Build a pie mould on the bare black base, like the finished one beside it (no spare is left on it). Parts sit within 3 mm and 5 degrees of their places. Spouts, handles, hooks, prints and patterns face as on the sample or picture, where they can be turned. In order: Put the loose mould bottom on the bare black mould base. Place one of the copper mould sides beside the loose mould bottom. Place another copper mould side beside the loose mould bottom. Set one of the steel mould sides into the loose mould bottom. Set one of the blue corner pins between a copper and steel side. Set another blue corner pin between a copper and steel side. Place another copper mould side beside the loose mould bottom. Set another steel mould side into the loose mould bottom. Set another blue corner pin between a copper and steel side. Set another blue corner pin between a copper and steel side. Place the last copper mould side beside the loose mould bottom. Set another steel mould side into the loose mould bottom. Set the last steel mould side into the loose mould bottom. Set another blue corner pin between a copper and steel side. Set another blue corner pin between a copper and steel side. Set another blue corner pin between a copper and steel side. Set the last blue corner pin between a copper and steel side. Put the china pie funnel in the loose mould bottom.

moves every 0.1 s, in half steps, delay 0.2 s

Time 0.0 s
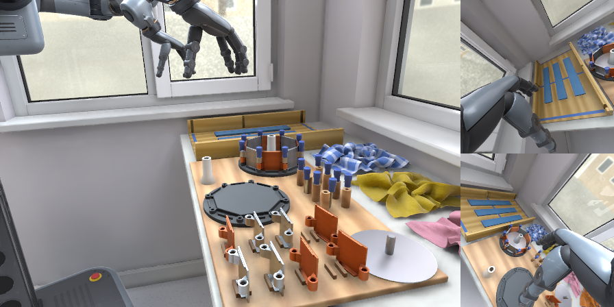C520 R488520429499600500583501555096t517487622i529606624m506607625r482607621e403426378 L453527525500600500416500445096t517513622i529394624m506393625r482393621e377469582

hold
B500500497
B500500490
B501500479
B502500468
R499500496 B502500459
L502500496 B502500451
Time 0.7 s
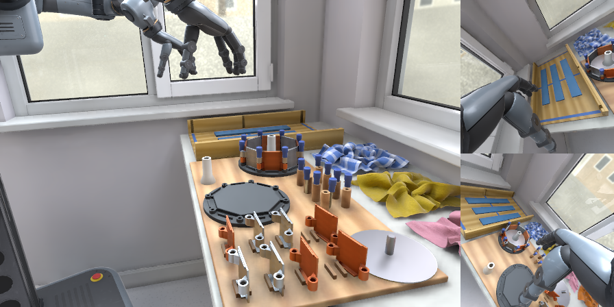C520 R485519419499600499587501549096t517487622i529606623m506607625r482607621e398426375 L457526517500600500413500451096t517513622i529394624m506393625r482393621e383469580

B502500443
R499500498 B503500437
B503500431
L499500498 B504500426
R499500498 B504500422
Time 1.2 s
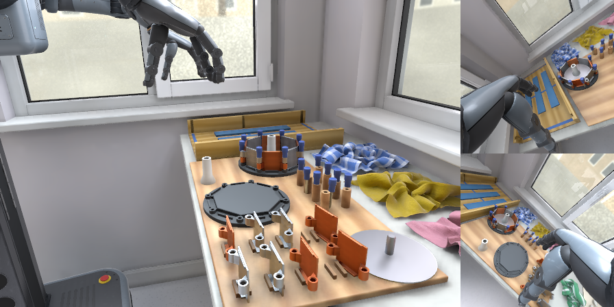C520 R472519390499600500595501531096t517487622i529606623m506607625r482607621e377426365 L465527492500600500405500470096t517513622i529394624m506393625r482393621e407469568

B504500420
B503500418
B503500419
B504500423
B504500425
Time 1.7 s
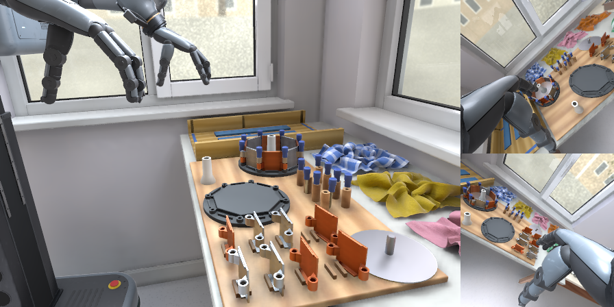C520 R440520352499600500600501498096t517487622i529606623m506607625r482607621e344426359 L466527451500600500400500502096t517513622i529394624m506393625r482393621e434469544

B503500428
B503500435
B503500442
R500498503 B502500449
B502500457
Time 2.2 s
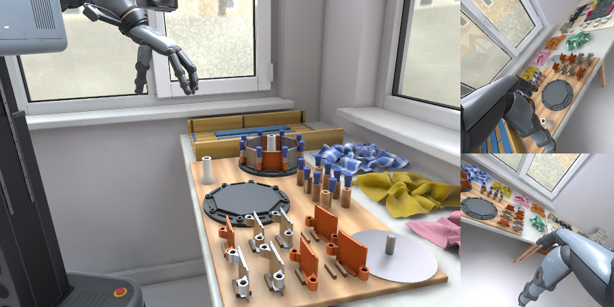C520 R411520333499600501597501475096t517487622i529606623m506607625r482607621e317426362 L459527423500600500403500525096t517513622i529394624m506393625r482393621e451469518

B502500467
R503500500 L502500503 B501500478
R504500502 B501500488
R502500503 L502500503 B503500496
B513500500
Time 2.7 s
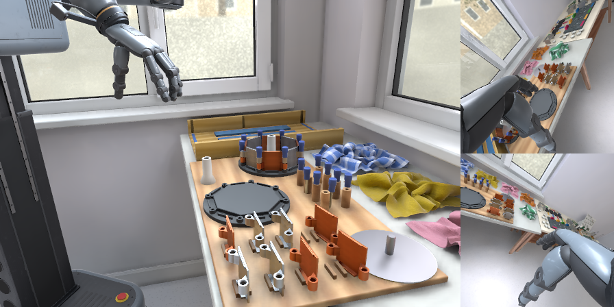C520 R396520326499600501593501464096t517487622i529606623m506607625r482607621e306426366 L453527410500600500407500536096t517513622i529394624m506393625r482393621e456469505

R503500500 B528500501
B542500500
B550500500
B552500499
B546500499
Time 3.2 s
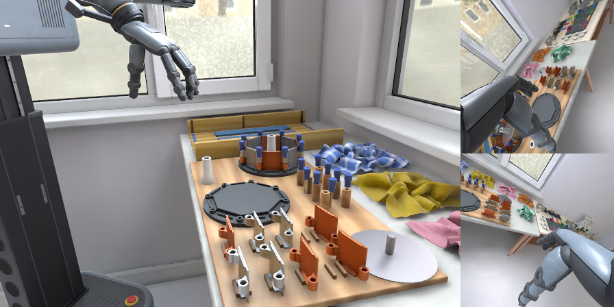C520 R411519320499600500594501465096t517487622i529606623m506607625r482607621e321426360 L469526404500600500407500536096t517513622i529394624m506393625r482393621e472469499

B533500499
B517500499
B505500503
B502500514
B504500529
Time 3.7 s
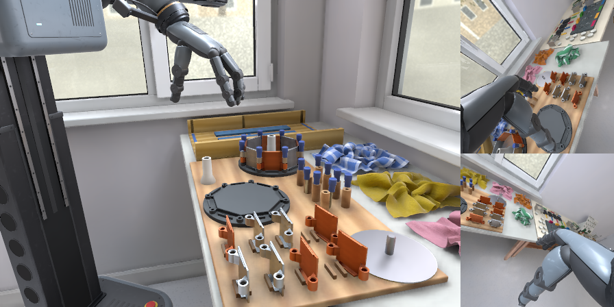C520 R426520314499600501593501465096t517487622i529606623m506607625r482607621e336426354 L484527399500600500407500536096t517513622i529394623m506393625r482393621e486469494

R508500501 L507502502 B507500545
R516502501 B509500555
R511502504 B511501564
B512501569
B513501572
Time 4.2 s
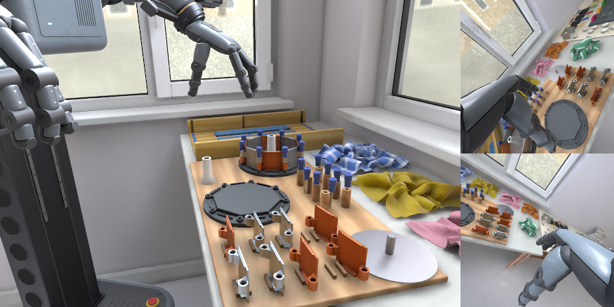C520 R459520327499600501599501483096t517487622i529606623m506607625r482607621e358426348 L499527420500600500401500517096t517513622i529394623m506393625r482393621e483469511

L497498502 B513501574
R502500499 B513501574
B512501569
B511501562
B510500553
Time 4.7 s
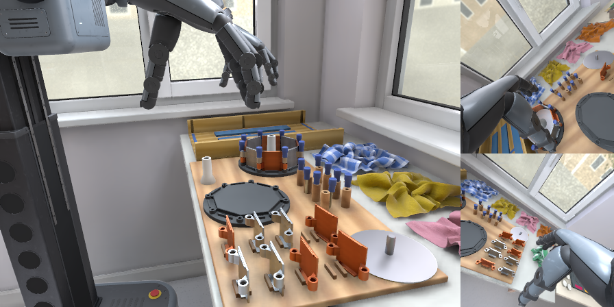C520 R496520350499600500600501508096t517487622i529606623m506607625r482607621e397426346 L511527451500600500400500492096t517513622i529394623m506393625r482393621e472469538

B508500542
R495498496 B505500531
L499498496 B503500517
R495500496 L498498494
hold
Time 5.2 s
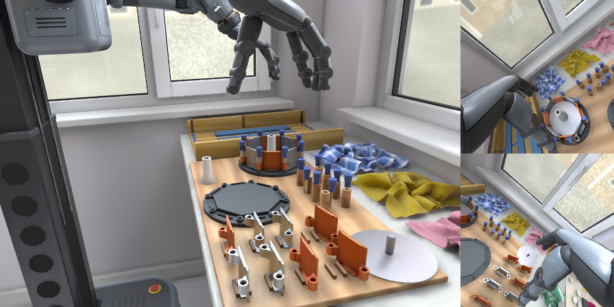C520 R514519368499600500597501523096t517487622i529606623m506607625r482607621e417426350 L515527470500600500403500478096t517513622i529394623m506393625r482393621e463469550

hold
hold
hold
hold
hold
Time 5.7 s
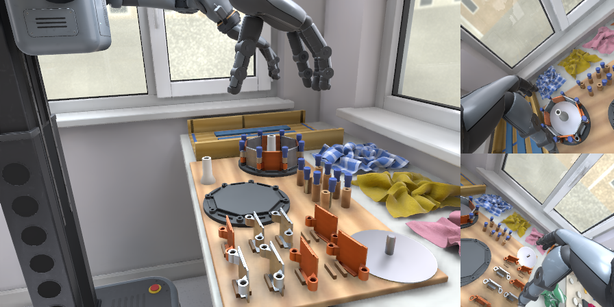C520 R513520367499600500597501522096t517487622i529606623m506607625r482607621e416426350 L514526469500600500402500478096t517513622i529394623m506393625r482393621e464469550

Rr501494501
Rr503467498
Rr505439475
Rr504444454
Rr502468450
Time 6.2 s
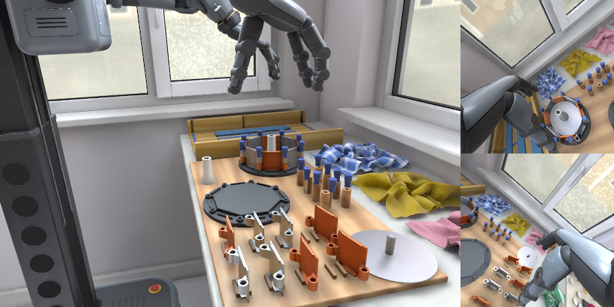C520 R513520367499600500597501522096t517487622i529606623m506607625r485573618e416426350 L514526469500600500402500478096t517513622i529394623m506393625r482393621e464469550

Rr500491471
hold
Rr500500495
R509510498t500505501i500496501m500495500 L489504508
R529534498500502500500t500510502i499490501m500489500 L468512527
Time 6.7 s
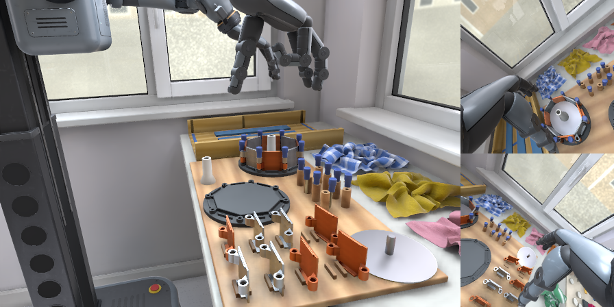C520 R513520367499600500597501522096t517487622i529606624m506607625r487540568e416426350 L514526469500600500402500478096t517513622i529394623m506393625r482393621e464469550

R548556497499506498500t500513502i499489501m500488500 L448522547
R560572497500506497500t500512501i499488500m500488500 L432530559
R565578496500506497500i499489500m500488500 L425532566
R566580495499508496500i499489500m500488500 L420532567
R566580495499508496500i499488500m500488500 L418532567
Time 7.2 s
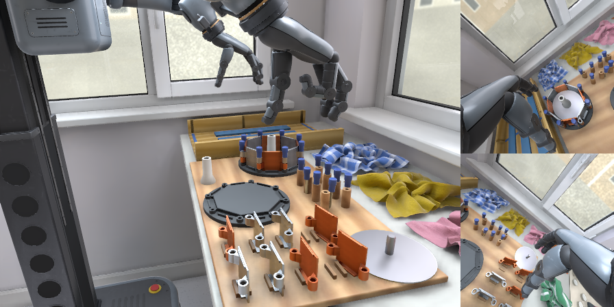C520 R526535366500600500598500519072t517501625i527590625m506591625r487541567e433436345 L500532482501600500402501478096t517513622i529394623m506393625r482393621e455470563

R568578494500506497500t500502498i499488500m500488500 L418532567
R568580494500506497500t500508499i499488500m500488500 L422532563
R568578494499508496500t500510500i499488500m500488500 L437526552
R567580492498508497500t500511500i499492500m500489500 L456518538
R500500500500500500500t500511500i499494500m500495500 L500500500500500500500
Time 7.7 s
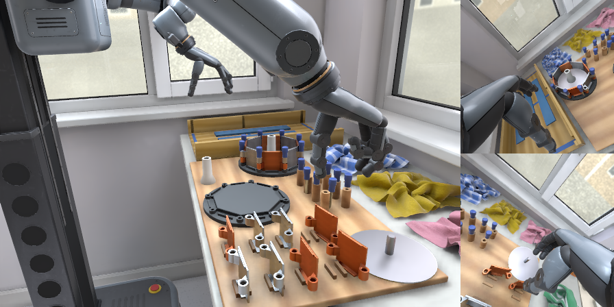C520 R544557365502600501599498512046t517510624i526572625m506572625r487541567e449460344 L479541498501600500402501478096t517513622i529394623m506393625r482393621e439469579

R470460510t500511500i500496500m500496500
Rt500511500
Rt500501500 L496498501
Rt500502499i500498499m500498499r500500498
Rt500502499i500498499m500498499r500500497
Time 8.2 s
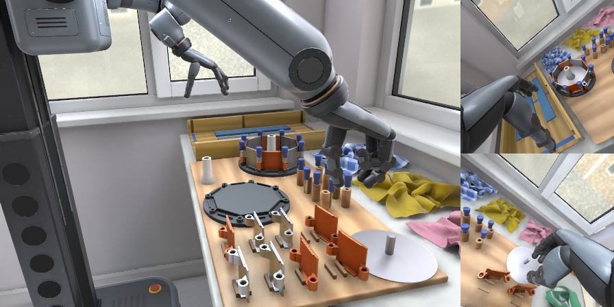C520 R544558365502600501599498512025t517523624i525565625m506565625r487541567e449460344 L479541498501600500402501478096t517513622i529394623m506393625r482393621e439469579

R510510500t500509498i500496498m500496498r500500497 L514494495
R526528501500502500500t500504500i500502500m500501500r500500502 L534484482
R544552499499504498500t500500501i500502501m500501501 L556476471
R562572493500506497500t500504499i500499500m500499500r500500501 L573470460
R562574493500506497500t500501501i500501501m500501501r500500501 L570470460500504500500
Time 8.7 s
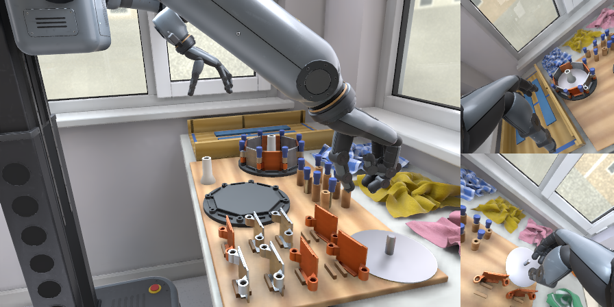C520 R552565365503600501599497510020t517527623i525564624m506564624r487540566e454467346 L488537494501600500402501478096t517513622i529394623m506393625r482393621e443468575

R548560494499506498500t500505499i500499499m500499499r500500499 L553476470500510500500
R529532498t500499501i500502501m500502501r500500501 L534482482499520498500
R510510500 L523486488499530498500
R500500500 L520488493499534498500
Rm500501500 L520490490499534498500
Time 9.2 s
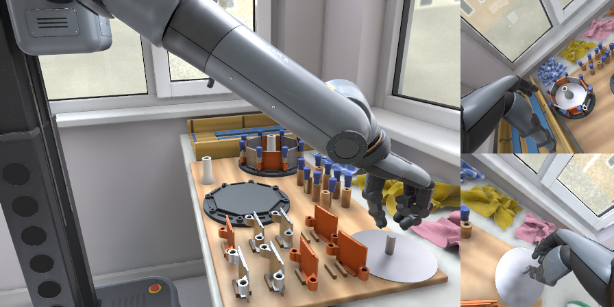C520 R561576364503600501600497507018t517530623i525565625m506564625r487540567e461483353 L499532487501600500400501493096t517513622i529394623m506393625r482393621e449466571

R501500502 L522490489500534500500
L522492489500536500500
L520492490500536500500
L518490491500534500500
L520490490499534498500
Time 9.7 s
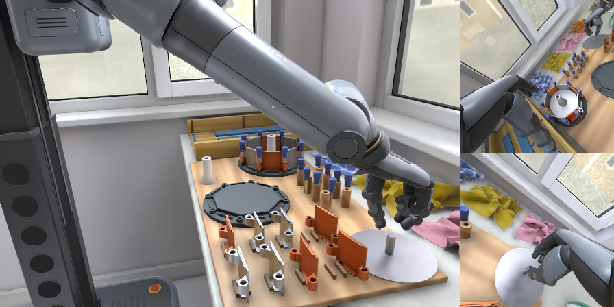C520 R561576364504600501600496507020t517529624i525565625m506565625r487540567e461483353 L505529484500600500404500527096t517513622i529394623m506393625r482393621e447463572

L522490489500534500500
L523492490500534500500
L522492489500534500500
R500500500 L515494494500526500500
L506496498499512498500
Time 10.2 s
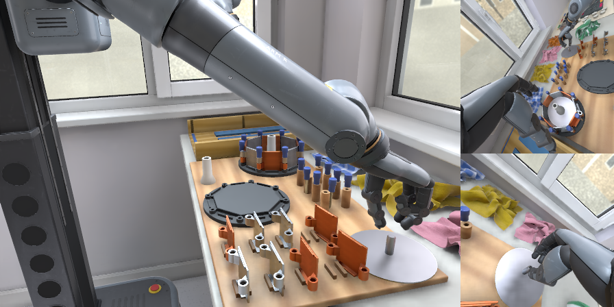C520 R561576364504600500600496507020t517529624i525565625m506565625r487540567e461482353 L511527481500600500417500556096t517513622i529394623m506393625r482393621e448463572

hold
hold
R500502500
R502512499 L500500500
R502522499
